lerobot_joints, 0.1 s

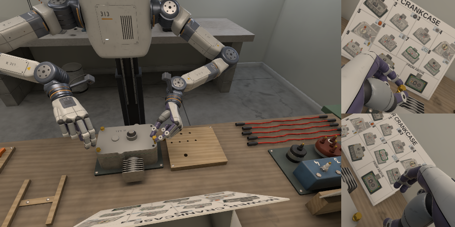R joints 73 50 -88 116 25 -44 53, 586 -103 189, 39 9 -92, 75 54 37, 57, tips 15 10 124, 24 83 125, 7 83 126, -10 40 66, -22 39 60. L joints 38 52 -67 118 -10 -44 148, 571 112 159, 48 -77 -43, -85 -53 0, 2, tips 16 -35 125, 16 -59 126, 7 -44 68, -10 -41 60, -22 -40 54. Torso joints 784. Base. Camera 991 80 604, -76 14 -63, 16 99 3
{"right_j1.pos": 72.5, "right_j2.pos": 50.0, "right_j3.pos": -87.5, "right_j4.pos": 115.6, "right_j5.pos": 25.2, "right_j6.pos": -44.2, "right_j7.pos": 52.8, "right_grip.pos": 59, "right_thumb_x.pos": 15.2, "right_thumb_y.pos": 10.5, "right_thumb_z.pos": 124.0, "right_index_x.pos": 23.9, "right_index_y.pos": 82.7, "right_index_z.pos": 125.4, "right_middle_x.pos": 6.7, "right_middle_y.pos": 82.5, "right_middle_z.pos": 125.6, "right_ring_x.pos": -10.2, "right_ring_y.pos": 40.1, "right_ring_z.pos": 65.9, "right_little_x.pos": -21.6, "right_little_y.pos": 39.2, "right_little_z.pos": 60.0, "left_j1.pos": 38.3, "left_j2.pos": 51.8, "left_j3.pos": -67.1, "left_j4.pos": 117.6, "left_j5.pos": -10.2, "left_j6.pos": -44.4, "left_j7.pos": 147.8, "left_grip.pos": 2, "left_thumb_x.pos": 16.1, "left_thumb_y.pos": -34.9, "left_thumb_z.pos": 124.5, "left_index_x.pos": 15.7, "left_index_y.pos": -59.5, "left_index_z.pos": 125.8, "left_middle_x.pos": 6.7, "left_middle_y.pos": -44.3, "left_middle_z.pos": 67.6, "left_ring_x.pos": -9.8, "left_ring_y.pos": -41.4, "left_ring_z.pos": 60.0, "left_little_x.pos": -21.6, "left_little_y.pos": -40.1, "left_little_z.pos": 54.2, "t1.pos": 783.6, "forward.pos": 0.0, "left.pos": 0.0, "turn_left.pos": 0.0}

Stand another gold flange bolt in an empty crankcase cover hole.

{"right_j1.pos": 72.5, "right_j2.pos": 50.0, "right_j3.pos": -87.5, "right_j4.pos": 115.6, "right_j5.pos": 25.2, "right_j6.pos": -44.3, "right_j7.pos": 52.8, "right_grip.pos": 60, "right_thumb_x.pos": 15.3, "right_thumb_y.pos": 10.3, "right_thumb_z.pos": 123.9, "right_index_x.pos": 24.0, "right_index_y.pos": 82.8, "right_index_z.pos": 125.5, "right_middle_x.pos": 6.6, "right_middle_y.pos": 83.1, "right_middle_z.pos": 124.8, "right_ring_x.pos": -10.3, "right_ring_y.pos": 40.8, "right_ring_z.pos": 65.0, "right_little_x.pos": -21.6, "right_little_y.pos": 39.5, "right_little_z.pos": 59.3, "left_j1.pos": 29.1, "left_j2.pos": 50.8, "left_j3.pos": -60.3, "left_j4.pos": 116.4, "left_j5.pos": -19.6, "left_j6.pos": -37.3, "left_j7.pos": 153.3, "left_grip.pos": 0, "left_thumb_x.pos": 16.7, "left_thumb_y.pos": -41.0, "left_thumb_z.pos": 122.5, "left_index_x.pos": 15.9, "left_index_y.pos": -52.7, "left_index_z.pos": 124.2, "left_middle_x.pos": 6.7, "left_middle_y.pos": -44.3, "left_middle_z.pos": 67.6, "left_ring_x.pos": -9.9, "left_ring_y.pos": -41.4, "left_ring_z.pos": 60.1, "left_little_x.pos": -20.7, "left_little_y.pos": -40.2, "left_little_z.pos": 55.0, "t1.pos": 783.4, "forward.pos": 0.0, "left.pos": 0.1, "turn_left.pos": 0.0}
